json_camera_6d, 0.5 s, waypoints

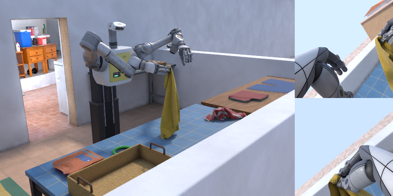R 134 -188 1884, 94 16 31, 26 26 -93, 0, tips 17 40 135, 25 54 136, 10 56 137, -11 51 132. L 268 -254 2051, 12 98 -18, -25 20 95, 50, tips 13 -18 134, 25 -84 135, 7 -84 135, -11 -84 132. Base. Camera 810, -3 -96 -28
{"right": {"position": [0.134, -0.188, 1.884], "rotation": [0.226, -0.953, -0.204, 0.262, 0.261, -0.929], "gripper": 0.000, "thumb": [0.017, 0.040, 0.135], "index": [0.025, 0.054, 0.136], "middle": [0.010, 0.056, 0.137], "ring": [-0.011, 0.051, 0.132]}, "left": {"position": [0.268, -0.254, 2.051], "rotation": [-0.960, 0.069, -0.273, -0.254, 0.205, 0.945], "gripper": 0.050, "thumb": [0.013, -0.018, 0.134], "index": [0.025, -0.084, 0.135], "middle": [0.007, -0.084, 0.135], "ring": [-0.011, -0.084, 0.132]}, "base": [0.000, 0.000, 0.000]}

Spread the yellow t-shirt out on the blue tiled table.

{"right": {"position": [0.134, -0.188, 1.885], "rotation": [0.225, -0.953, -0.205, 0.262, 0.262, -0.929], "gripper": 0.000, "thumb": [0.022, 0.081, 0.114], "index": [0.018, 0.031, 0.124], "middle": [0.005, 0.040, 0.129], "ring": [-0.011, 0.051, 0.132]}, "left": {"position": [0.248, -0.220, 2.071], "rotation": [-1.000, -0.025, 0.018, 0.008, 0.345, 0.939], "gripper": 0.050, "thumb": [0.014, -0.018, 0.134], "index": [0.025, -0.083, 0.135], "middle": [0.007, -0.083, 0.135], "ring": [-0.012, -0.084, 0.132]}, "base": [0.000, 0.000, 0.000]}
